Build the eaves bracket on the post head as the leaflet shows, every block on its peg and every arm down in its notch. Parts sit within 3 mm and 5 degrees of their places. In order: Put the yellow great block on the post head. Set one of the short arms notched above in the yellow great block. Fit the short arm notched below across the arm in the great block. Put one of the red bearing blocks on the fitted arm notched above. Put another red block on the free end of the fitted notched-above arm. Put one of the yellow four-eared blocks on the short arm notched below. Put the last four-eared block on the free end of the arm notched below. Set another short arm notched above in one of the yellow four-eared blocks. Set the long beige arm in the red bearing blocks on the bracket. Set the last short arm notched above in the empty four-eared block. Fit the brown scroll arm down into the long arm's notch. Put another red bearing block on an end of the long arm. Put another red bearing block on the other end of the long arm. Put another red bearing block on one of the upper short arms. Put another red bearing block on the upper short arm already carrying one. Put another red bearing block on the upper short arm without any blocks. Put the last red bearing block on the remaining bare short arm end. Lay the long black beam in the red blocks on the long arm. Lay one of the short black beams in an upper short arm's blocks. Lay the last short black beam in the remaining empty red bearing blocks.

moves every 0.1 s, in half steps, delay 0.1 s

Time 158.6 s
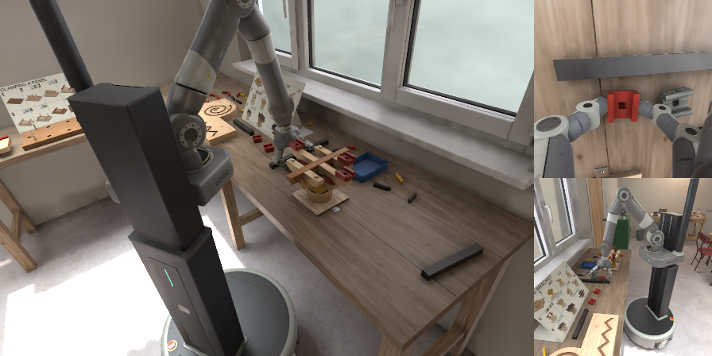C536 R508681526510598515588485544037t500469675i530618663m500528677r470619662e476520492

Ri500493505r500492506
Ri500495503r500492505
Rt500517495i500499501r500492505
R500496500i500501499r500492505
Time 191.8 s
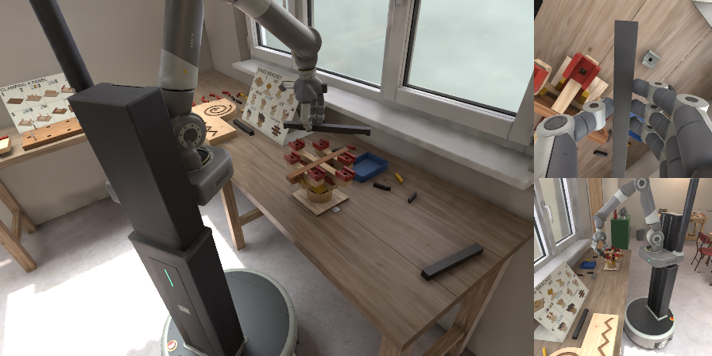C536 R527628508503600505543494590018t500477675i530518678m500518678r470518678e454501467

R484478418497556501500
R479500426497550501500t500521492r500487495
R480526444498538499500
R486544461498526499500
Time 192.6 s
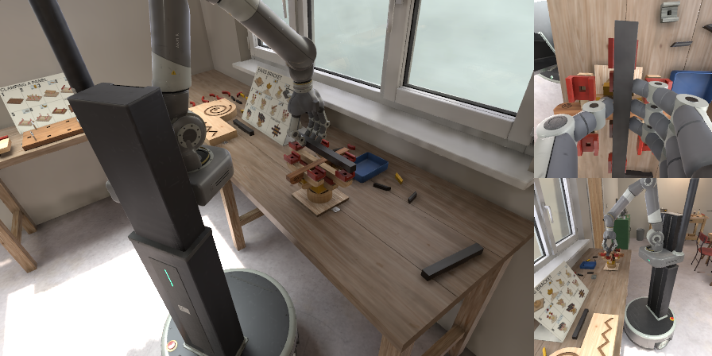C536 R522632485505600503585494553018t500477675i530518678m500518678r470518678e447498459

R500500500
hold
hold
R500504500501500498500
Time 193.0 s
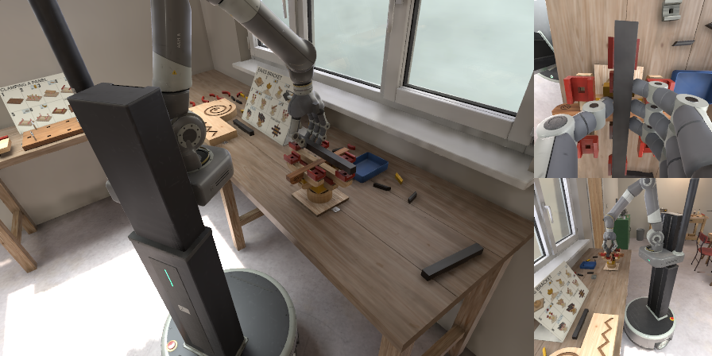C536 R522633485505600502585494553018t500477675i530518678m500518678r470518678e448499460

R500510500499500497500
R500512500
R500512500
R500514500
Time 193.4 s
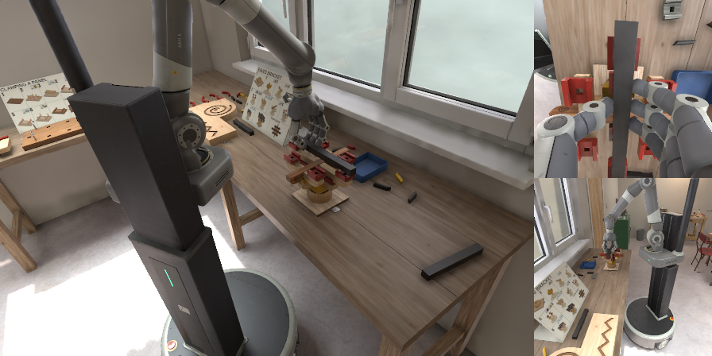C536 R522635485506600502585494553018t500477675i530518678m500518678r470518678e449499461

R500514500
R500512500
R500510500
R500506500
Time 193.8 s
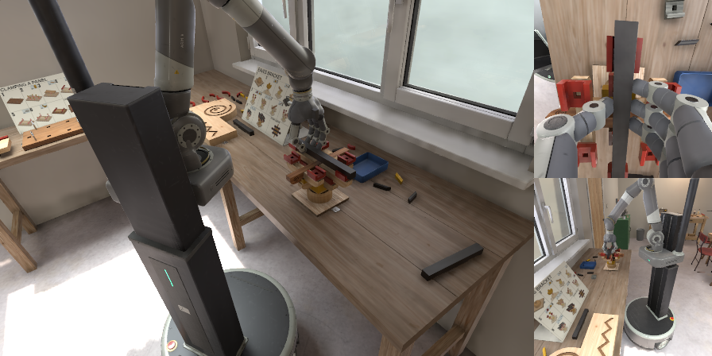C536 R522638485506600502585494553018t500477675i530518678m500518678r470518678e451499462

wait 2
Rt500516494i500491497m500491497r500490496
Rt500505498i500497499m500497499r500497499
R500498500t500499500i500501500m500501500r500501500
Rt500498500i500502500m500502500r500502500
R500496500t500497500i500503500m500503500r500503500
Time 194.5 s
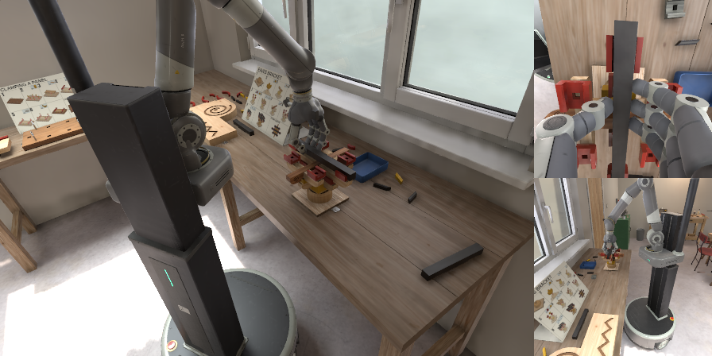C536 R522638485506600502585494553020t500475675i530519678m500519678r470519678e451499462

R500490500t500496500i500504500m500504500r500504500
R500482500t500487500i500514500m500514500r500514500
R503474499t500490500
R513462494500506500500t500493500
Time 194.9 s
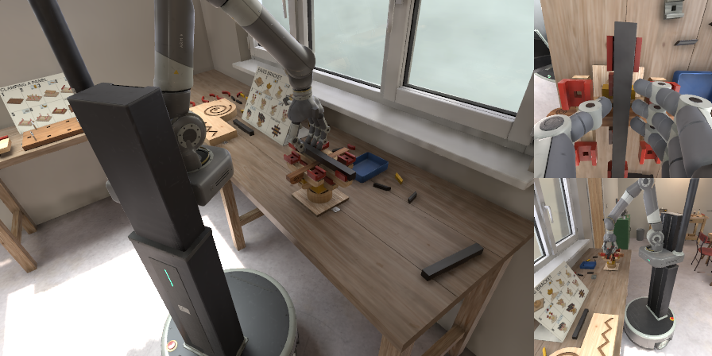C536 R522636485506600502585493553031t500470676i530525678m500525678r470525678e450499461

R527456486500512500500
R552462473502520501500
R575472461502530501500
R587486450499536502500
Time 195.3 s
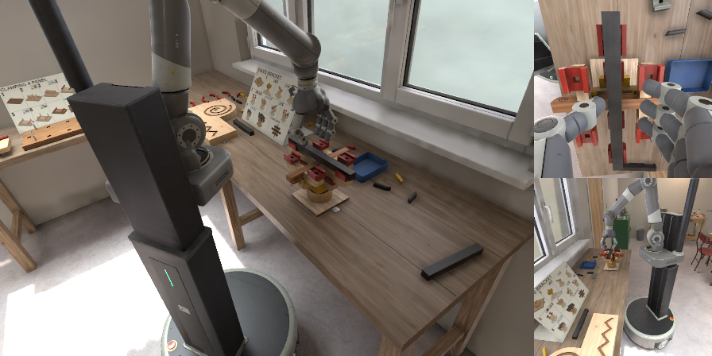C536 R528627481507600502589493545048t500463676i530534678m500534678r470534678e448499459

R590496445499540502500
R589504442500540500500
R586510440500538500500
R583516436498540499500
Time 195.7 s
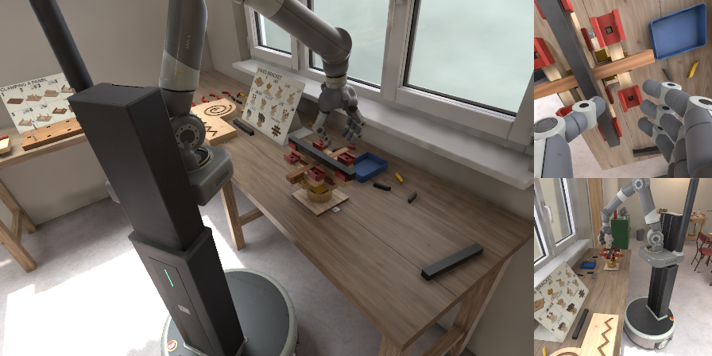C536 R548626470505600501598495517048t500463676i530534678m500534678r470534678e461503464

R582518435499540497500
R579520431499538497500
R576522429501540498500
R572526427501540498500
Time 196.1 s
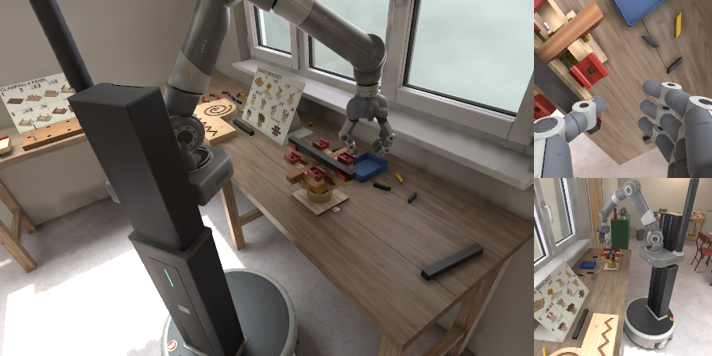C536 R566630455505600498599495487048t500463676i530534678m500534678r470534678e478511467

R569528425499538497500
R567530424499538497500
R566530423501538498500
R560534420501538498500
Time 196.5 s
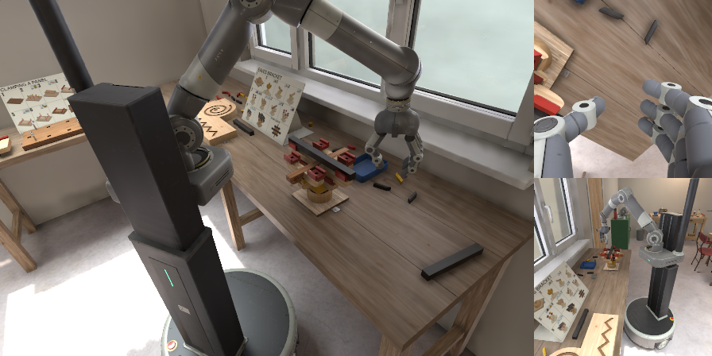C536 R581636439504600497591495458048t500463676i530534678m500534678r470534678e494523465

R557536418499538497500
R554538418499538497500
R552540419499536497500
R549544415499536497500
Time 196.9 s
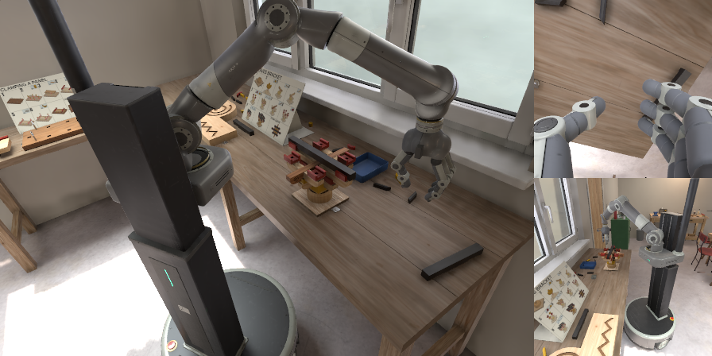C536 R596645419503600496573495431048t500463676i530534678m500534678r470534678e511541456

R546546416501536498500
R543552418501534498500
R539556421499532497500
R534560429499528497500
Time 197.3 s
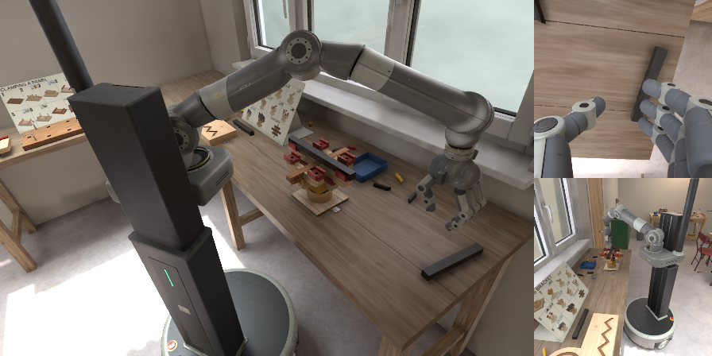C536 R605654403501600496554496416048t500463676i530534678m500534678r470534678e519556446

R526562441499522497500
R516554463499514497500
R509540482
R503518495
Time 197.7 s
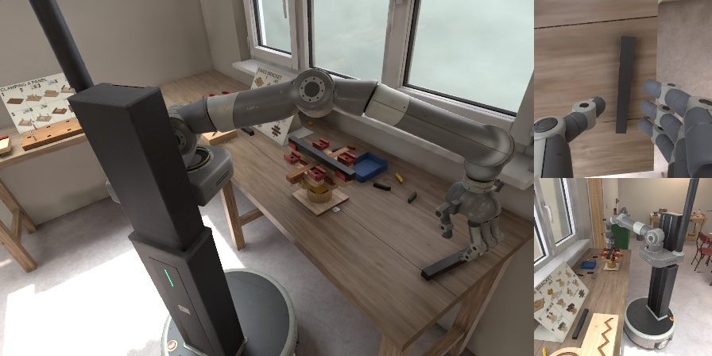C536 R610667390501600496539496408048t500463676i530534678m500534678r470535678e523574435

R500506500
hold
hold
hold
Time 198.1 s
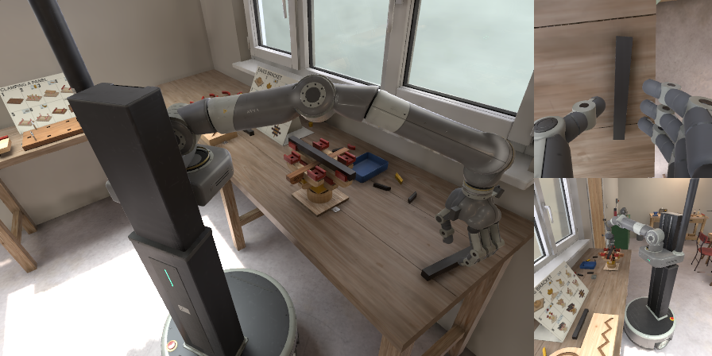C536 R611670389502600496539495408048t500463676i530534678m500534678r470534678e523576434

hold
R495520497500502500500t500505500i500495500m500495500r500494500
R491540495
R491546495i500495500m500495500r500494500
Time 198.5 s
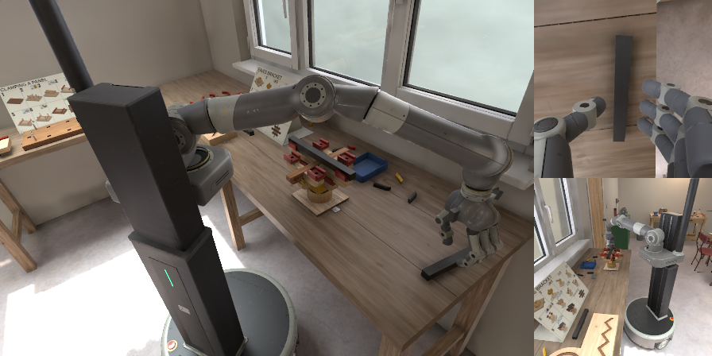C536 R610673389502600496538495408044t500465676i530532678m500532678r470532678e523576434

R497534498t500504500i500495500m500495500r500494500
R497524501t500504500i500495500m500495500r500494500
R500516500t500504500i500495500m500495500r500494500
R500510500t500504500i500495500m500495500r500494500
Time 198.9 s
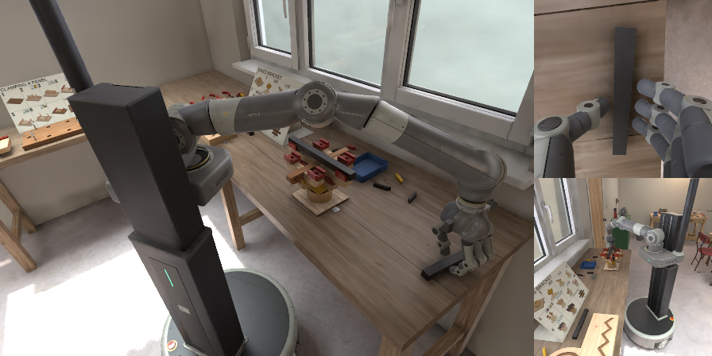C536 R609680389502600496538495408033t500470676i530526678m500526678r470525678e524580434

Rt500504500i500495500m500495500r500494500
R500502500t500504500i500495500m500495500r500494500
R500500500t500504501i500495500m500495500r500494500
Rt500499500i500495500m500495500r500499499
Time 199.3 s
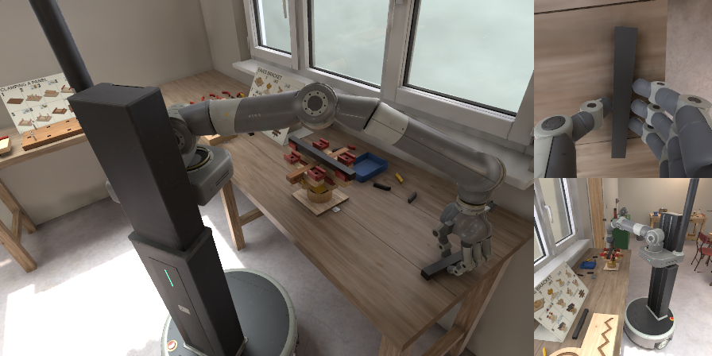C536 R609681389502600496538495408024t500474676i530521678m500521678r470519679e524581434

Ri500495500m500495500
Rt500502499i500499499m500499499r500498499
Rt500512497i500497499m500497499r500493499
Rt500520493i500493497m500493497r500489497
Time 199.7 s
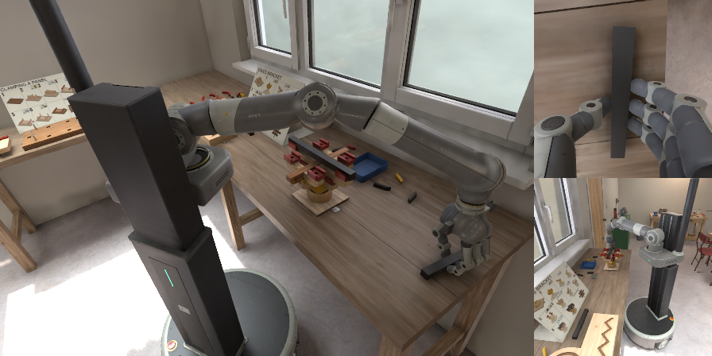C536 R609681388502600496538495408021t500474676i530518678m500518678r470517678e524581434

Rt500525490i500489496m500489496r500487495
Rr500487495
Ri500488496r500486495
Rt500522491
Ri500488495
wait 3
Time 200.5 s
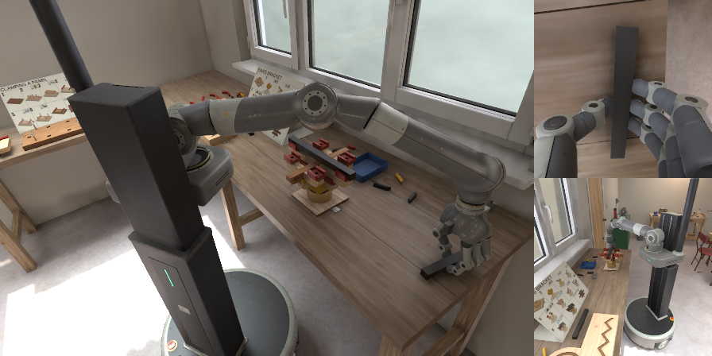C536 R609681388502600496538495408018t500476675i530518678m500518678r470517678e524581434

hold
R500494500
R500488500
R499480502
R499468502
R496448502500498500500
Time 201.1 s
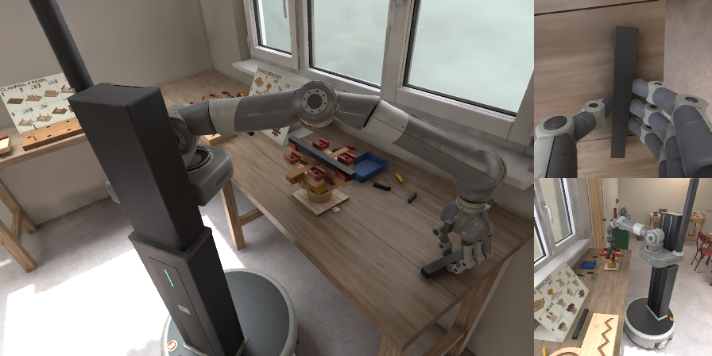C536 R609679389502600496538495408018t500476675i530518678m500518678r470517678e524579434

R490430505500496500500
R479414515500490500500
R467406527499482502500
R456408539499476502500
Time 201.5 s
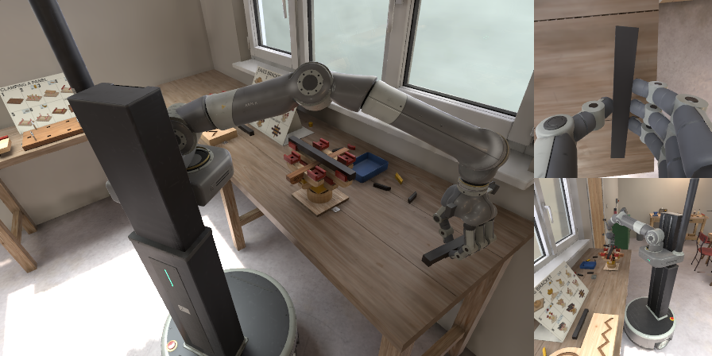C536 R607665390503600496542495409018t500476675i530518678m500518678r470517678e522566438

R444416546501470503500
R434426551501464503500
R428434557499462502500
R425444562499460502500
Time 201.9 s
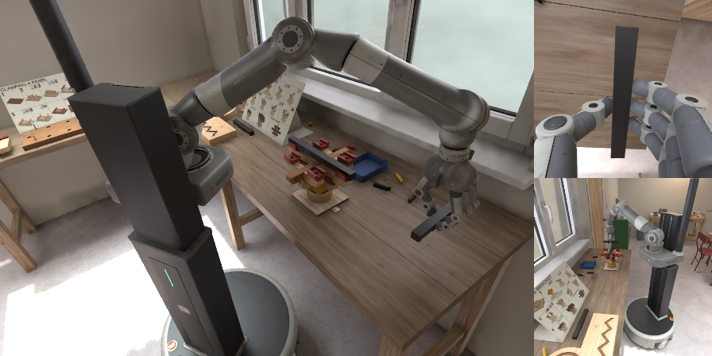C536 R595646399504600496561495421018t500476675i530518678m500518678r470517678e512543448

R423450565501458503500
R421456564501458503500i500489496m500489496r500485494
R418462565501456503500
R416466569501454503500
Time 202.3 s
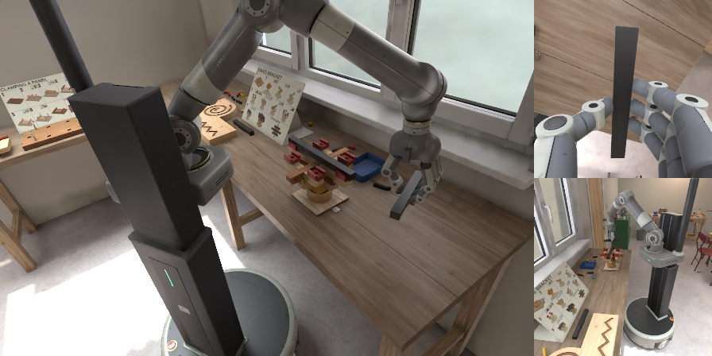C536 R576634415506600497584494447018t500476675i530518678m500518678r470517678e490518455

R417470567499454502500
R416476569499454502500
R415480570501454503500
R414484569501454503500
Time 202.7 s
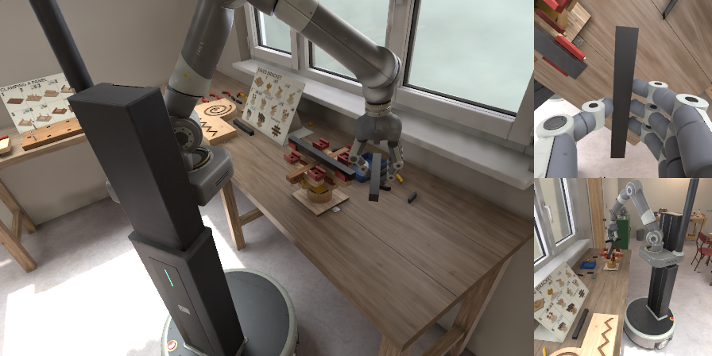C536 R560629428507600498596493475018t500476675i530518678m500518678r470517678e476508457

R414486569501454503500
R415490570499454502500
R416494569499452502500
R414500569501452503500
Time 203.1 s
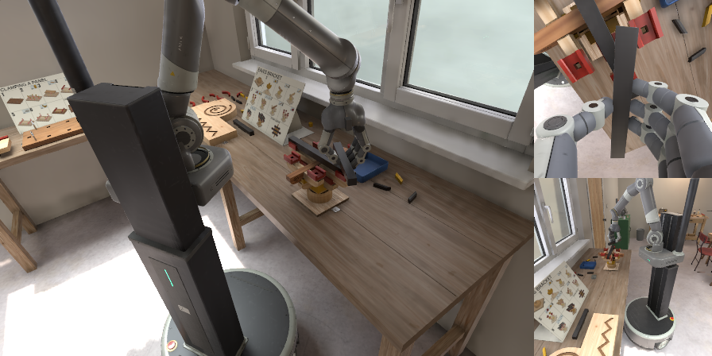C536 R542625443507600500599493509018t500476675i530518678m500518678r470517678e456500455

R415506567501454503500
R420516566501458503500
R430522558499462502500
R453528539500472500500
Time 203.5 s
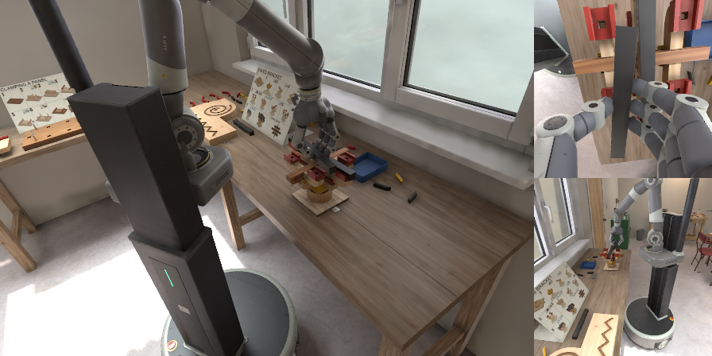C536 R523627458506600502590493543018t500476675i530518678m500518678r470517678e442497451

R473528521502486501500
R489518510
R498504503502498501500
hold
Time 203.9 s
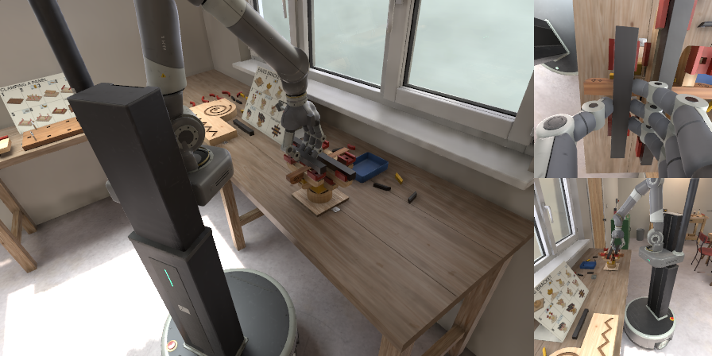C536 R516632464506600503583494555018t500476675i530518678m500518678r470517678e440497451

hold
R500508500499500502500
R502514501
R502514501
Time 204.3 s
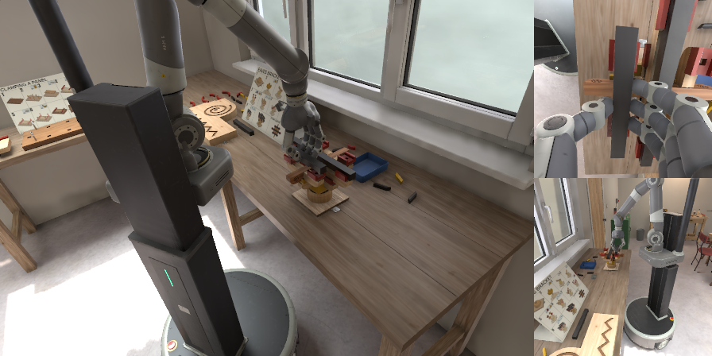C536 R516633464505600503583494556018t500476675i530518678m500518678r470517678e440497451

R500512500500498500500t500521492r500484493
R498512499
R500514500
R502514501
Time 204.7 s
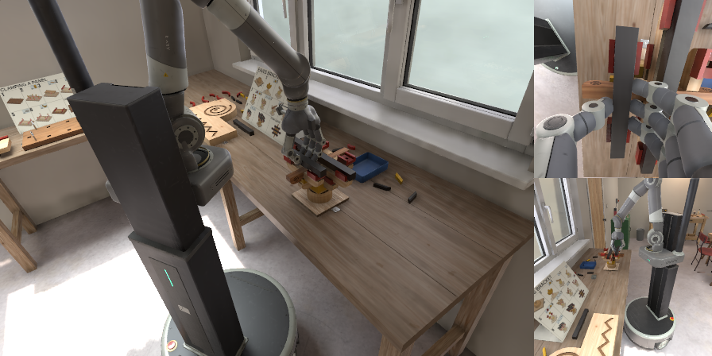C536 R516636464505600503582494556018t500476675i530518678m500517678r470516678e443497453

R500512500
hold
hold
hold
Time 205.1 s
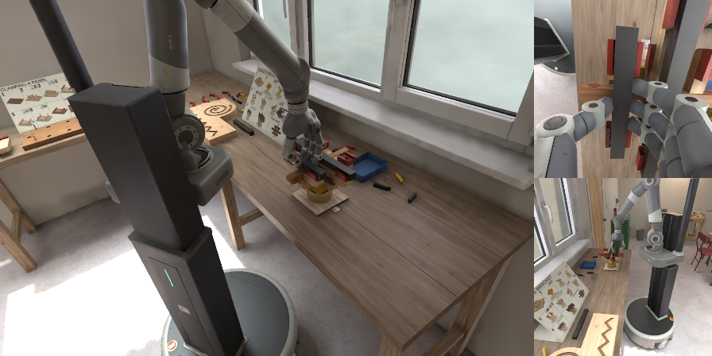C536 R516638464505600503582494556018t500476675i530518678m500517678r470516678e445497454

hold
hold
R502500501500502500500
hold
R502502501500502500500
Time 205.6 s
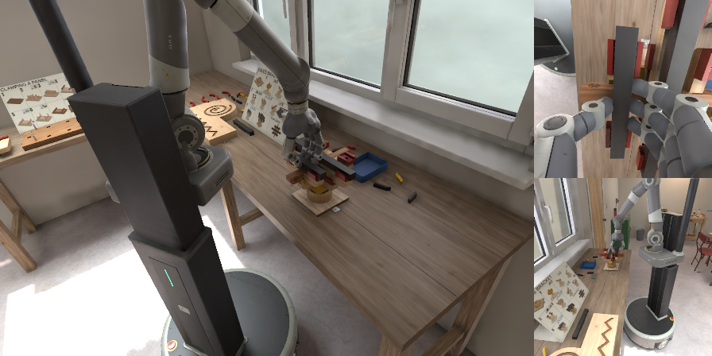C536 R516638464505600503583494556018t500476675i530518678m500517678r470516678e445497454

R501502503500504500500
hold
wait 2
R500500500t500511496i500494498m500495498r500492497
Rt500500499i500499500m500499500r500499500
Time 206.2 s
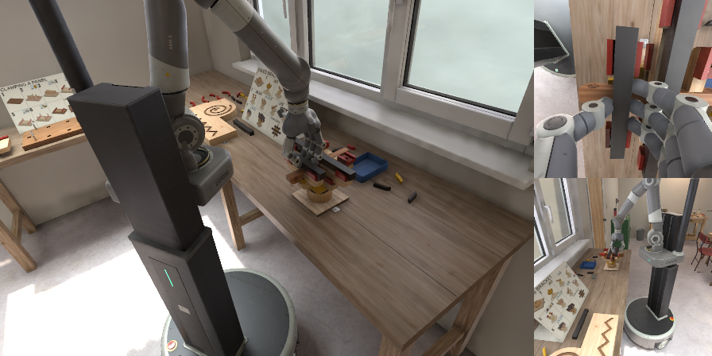C536 R516638465505600503584494554018t500476675i530518678m500517678r470516678e445498454

R500500500t500499500i500502500m500502500r500501500
R500498500t500498500i500503500m500503500r500503500
R500496500t500497500i500504500m500504500r500504500
R500492500t500493500i500509500m500509500r500511500
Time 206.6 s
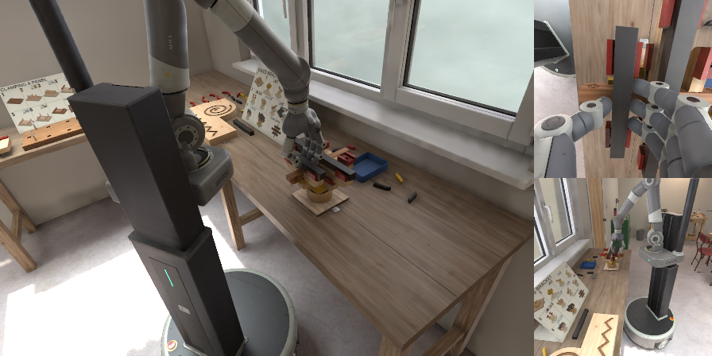C536 R516638465505600503584494554023t500473676i530520678m500520678r470519678e445497454

R500482500m500509500
R501472503t500497500
R498464515t500501500
R495460535t500501500
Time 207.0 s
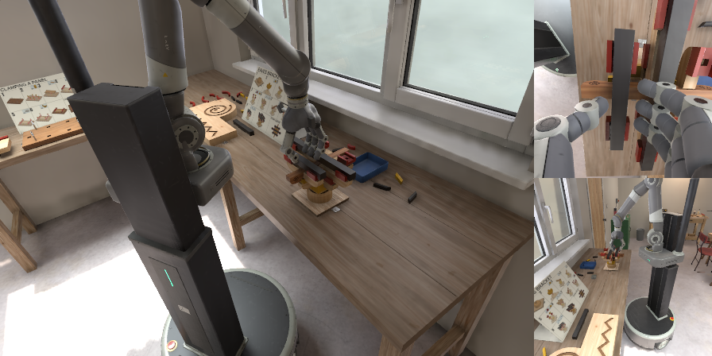C536 R516633465505600503584494554038t500468676i530528678m500528678r470528678e442497452

R491466565t500501500
R487478588
R483490602
R482498603
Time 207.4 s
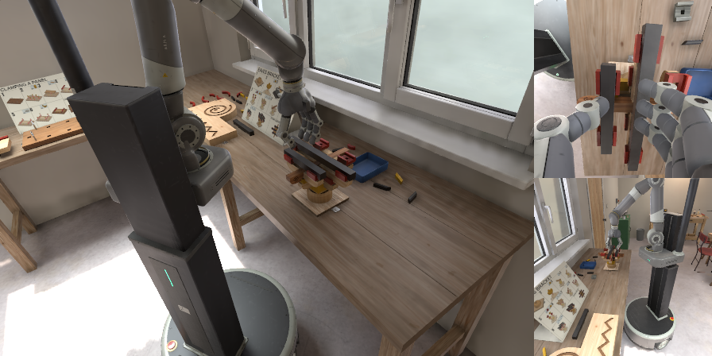C536 R514627481505600503584494554037t500468676i530529678m500529678r470529678e438496452

R479502604
R477508603
R477510603
R474512604
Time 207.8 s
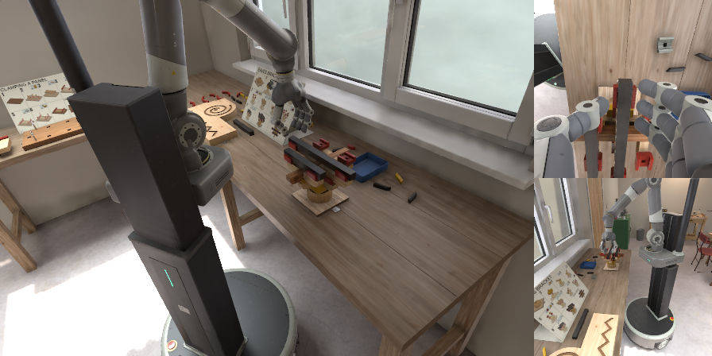C536 R509628503505600502584495554037t500469676i530529678m500529678r470529678e441497458

R473514603
R472516600502500501500
R470518599
R468518600
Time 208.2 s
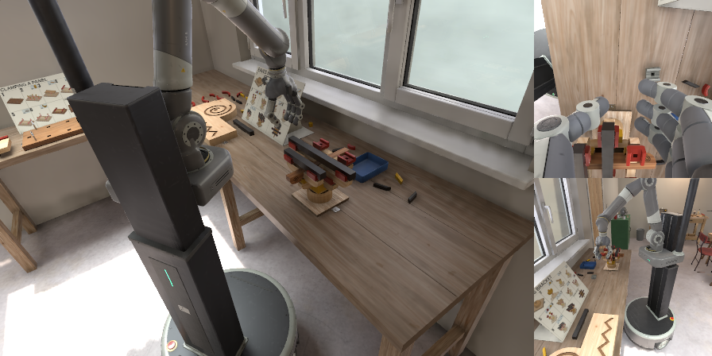C536 R503631526504600502584495554037t500469676i530529678m500529678r470529678e446499468

R466518599
R464520598
R464522598
R464522595
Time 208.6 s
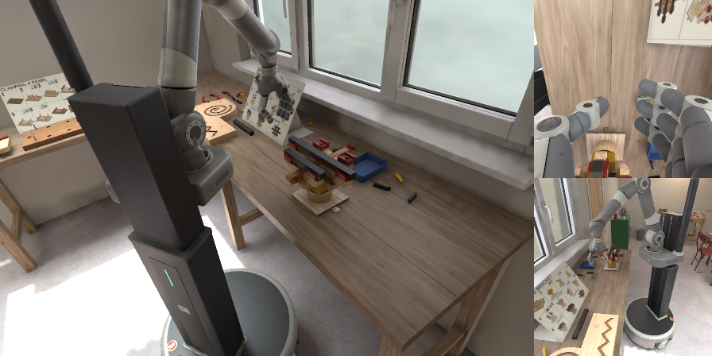C536 R496635548504600502584495554037t500469676i530529678m500529678r470529678e450504480

R459522594
R457524593
R457526593502502501500
R457526593
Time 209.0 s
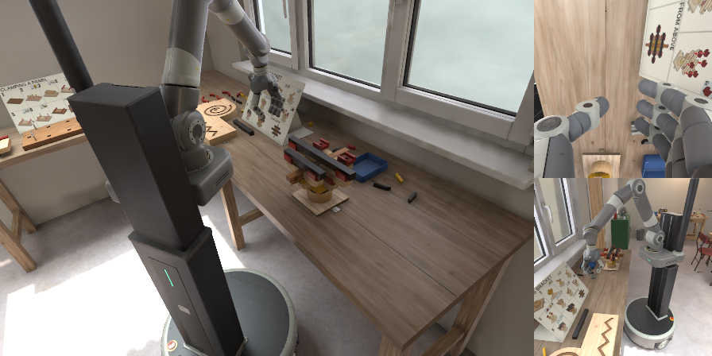C536 R487641569504600502584496554037t500469676i530529678m500529678r470529678e451510494

R456526592
R452528590
R452528588
R452528588
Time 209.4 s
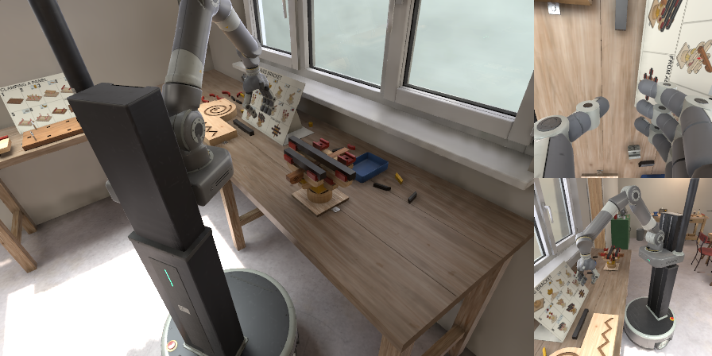C536 R476647589504600502585496553037t500469676i530529678m500529678r470529678e450520509

R449530588
R448532585
R446534584
R446536584
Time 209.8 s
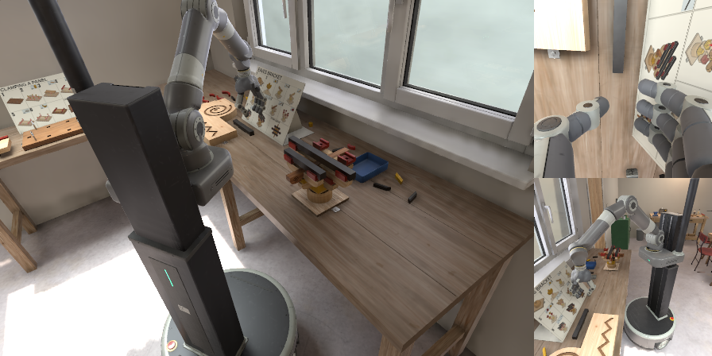C536 R465653608504600502585496553037t500469676i530529678m500529678r470529678e446532522

R445538583
R445540579502500501500
R448542574
R454544564
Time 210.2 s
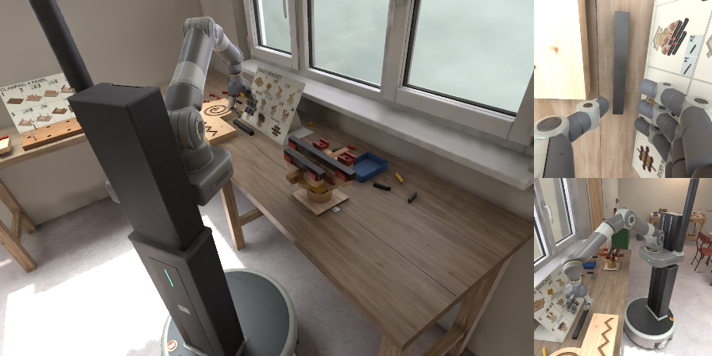C536 R453662626503600501585496553037t500469676i530529678m500529678r470529678e441549535

R467538543
R483530525
R495516511
hold
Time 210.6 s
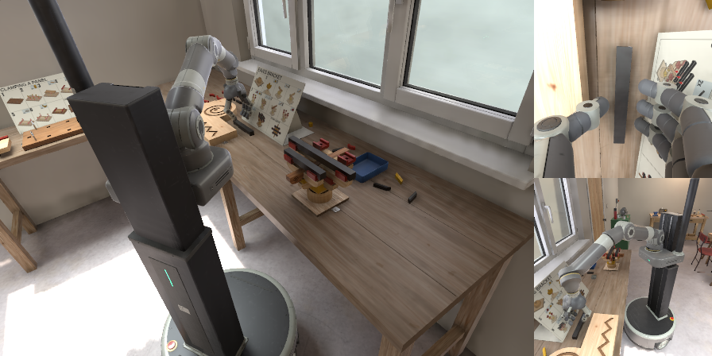C536 R447670635503600502585496553037t500469676i530529678m500529678r470529678e437564541

hold
hold
hold
hold
hold
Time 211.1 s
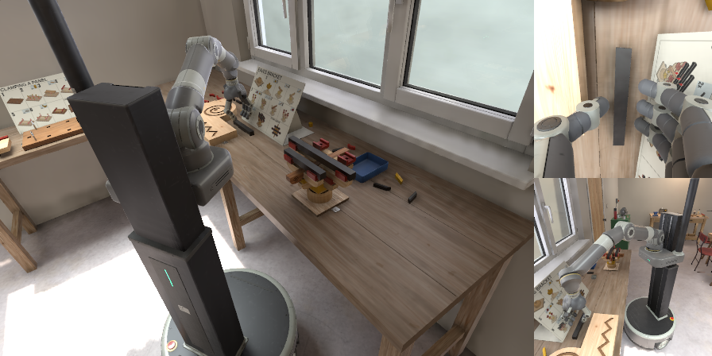C536 R447670635503600502585496553037t500469676i530529678m500529678r470529678e437565542

hold
R511520486
R519538472
R517542475
R507534488500502500500
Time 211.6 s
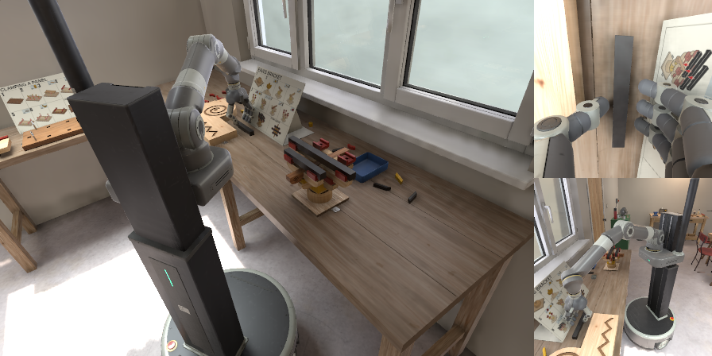C536 R449675631503600502585496553037t500469676i530529678m500529678r470529678e438563541

R501528494
R501518498
hold
R500502500
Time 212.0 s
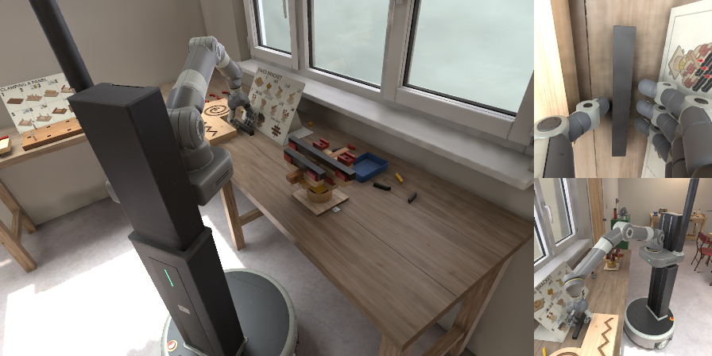C536 R450681630503600502585496552037t500469676i530529678m500529678r470529678e439565542

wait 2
R500500500t500504500i500496500m500496500r500496500
R500502500501498498500t500505500i500495500m500495500r500495500
Ri500495500r500495500
R498500499500500500500t500505500i500495500m500495500r500495500
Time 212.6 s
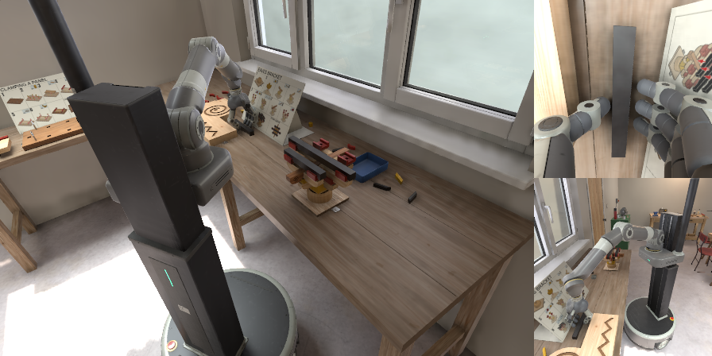C536 R450681630504600502585495553032t500471676i530526678m500526678r470526678e439566542

Rt500505500i500495500m500495500r500495500
Ri500495500m500495500r500495500
Rt500505500i500495500m500495500r500495500
Rt500499500i500499500m500499500r500499500
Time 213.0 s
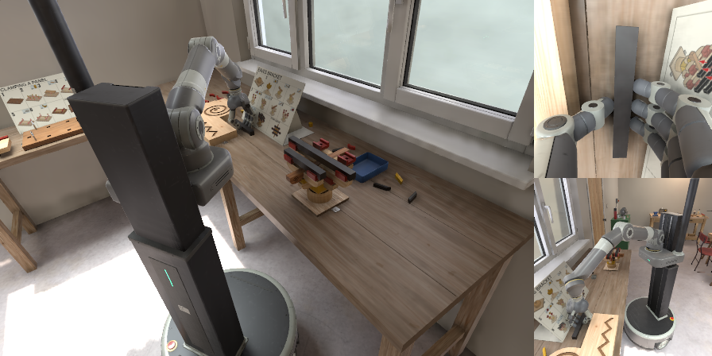C536 R450681630504600502585495553022t500476676i530521678m500521678r470521678e438565542

Rt500508497i500496498m500497498r500496498
R500498500t500517494i500492497m500493497r500492497
R500492500t500524490i500489496m500489496r500488496
R500480500i500489496r500489496
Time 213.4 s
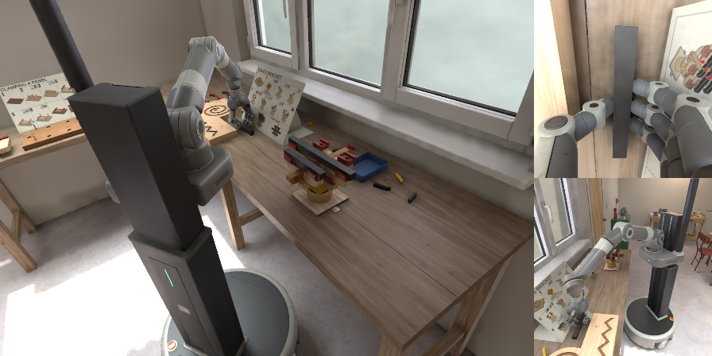C536 R450681630504600502585495553019t500477676i530519678m500520677r470519678e438565542

R502470497i500488496m500488497r500488496
R510458483m500488496
R522450467
R535448446e526422462
